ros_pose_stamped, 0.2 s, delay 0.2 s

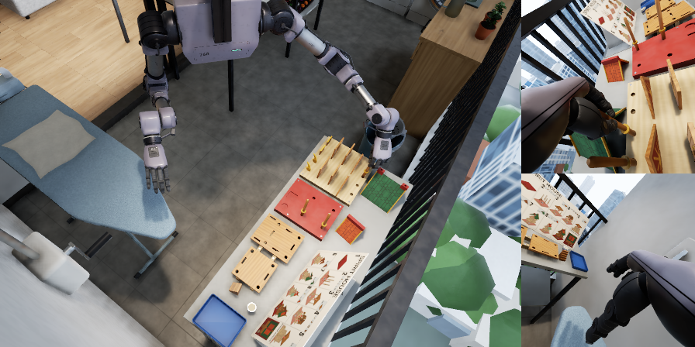R 418 -301 260, 39 -10 -91, 92 9 39, 96, tips 15 -12 123, 26 105 124, 5 106 125, -16 106 122, -40 102 103. L 446 598 122, 0 0 -100, -94 34 0, 4, tips 17 -40 124, 22 -60 125, 5 -60 125, -11 -40 66, -27 -38 60. Base. Camera 1116 -177 1381, -49 18 -85, 26 96 6
right_pose: {position: {x: 0.4184, y: -0.3014, z: 0.2600}, orientation: {x: 0.667, y: 0.715, z: 0.100, w: 0.182}}
right_gripper: {position: 0.0960}
right_thumb: {thumb_x: 0.0150, thumb_y: -0.0121, thumb_z: 0.1231}
right_index: {index_x: 0.0259, index_y: 0.1055, index_z: 0.1244}
right_middle: {middle_x: 0.0050, middle_y: 0.1064, middle_z: 0.1253}
right_ring: {ring_x: -0.0161, ring_y: 0.1062, ring_z: 0.1217}
right_little: {little_x: -0.0397, little_y: 0.1021, little_z: 0.1032}
left_pose: {position: {x: 0.4456, y: 0.5984, z: 0.1219}, orientation: {x: -0.575, y: 0.818, z: 0.001, w: 0.002}}
left_gripper: {position: 0.0043}
left_thumb: {thumb_x: 0.0174, thumb_y: -0.0402, thumb_z: 0.1239}
left_index: {index_x: 0.0216, index_y: -0.0595, index_z: 0.1252}
left_middle: {middle_x: 0.0050, middle_y: -0.0596, middle_z: 0.1250}
left_ring: {ring_x: -0.0113, ring_y: -0.0401, ring_z: 0.0663}
left_little: {little_x: -0.0270, little_y: -0.0376, little_z: 0.0600}
base: {forward: 0.0000, left: 0.0000, turn_left: 0.000}

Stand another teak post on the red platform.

right_pose: {position: {x: 0.4183, y: -0.3011, z: 0.2599}, orientation: {x: 0.667, y: 0.715, z: 0.100, w: 0.182}}
right_thumb: {thumb_x: 0.0150, thumb_y: -0.0120, thumb_z: 0.1231}
right_index: {index_x: 0.0259, index_y: 0.1054, index_z: 0.1244}
right_middle: {middle_x: 0.0050, middle_y: 0.1063, middle_z: 0.1253}
right_ring: {ring_x: -0.0161, ring_y: 0.1062, ring_z: 0.1218}
right_little: {little_x: -0.0397, little_y: 0.1020, little_z: 0.1032}
left_pose: {position: {x: 0.4634, y: 0.5691, z: 0.1415}, orientation: {x: -0.591, y: 0.806, z: -0.001, w: -0.001}}
left_gripper: {position: 0.0000}
left_thumb: {thumb_x: 0.0180, thumb_y: -0.0456, thumb_z: 0.1222}
left_index: {index_x: 0.0216, index_y: -0.0570, index_z: 0.1245}
left_middle: {middle_x: 0.0050, middle_y: -0.0573, middle_z: 0.1238}
left_ring: {ring_x: -0.0113, ring_y: -0.0401, ring_z: 0.0667}
left_little: {little_x: -0.0271, little_y: -0.0377, little_z: 0.0603}
